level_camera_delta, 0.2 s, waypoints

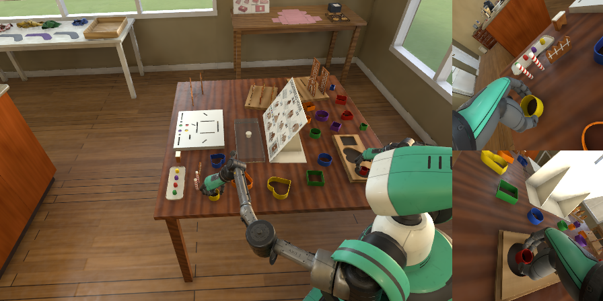R 644 995 923, -1 100 2, -86 -2 51, 30, tips 16 24 124, 25 68 125, 6 69 126, -10 43 56, -22 42 51. L -83 1002 803, 0 100 0, 100 0 -8, 46, tips 15 -17 124, 24 -78 125, 6 -78 125, -10 -40 63, -21 -39 57. Base. Camera 1033, -2 68 73, 100 3 0

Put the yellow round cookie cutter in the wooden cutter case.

R500501500500500500505t500497500i500503500m500504500r500500500l500500500 L500500500500500500485t501491499i499507500m500507499r500500498l501500498 B500500500
